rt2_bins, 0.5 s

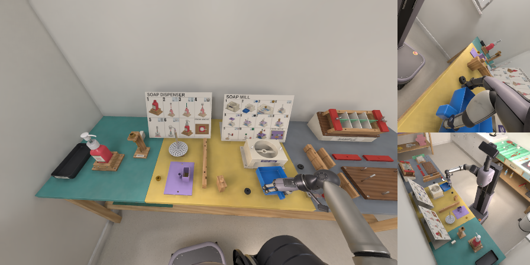R 281 -404 59, 9 0 -100, 37 93 3, 69, tips 13 -1 105, 20 79 105, 6 82 106, -9 36 47. Base. Head -12 46. Camera 129 -19 683, 68 -14 -72, -20 -98 0

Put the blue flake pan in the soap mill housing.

0 129 128 127 128 128 128 85 128 128 128 128 128 128 128 128 128 128 128 128 128 128 128 128 128
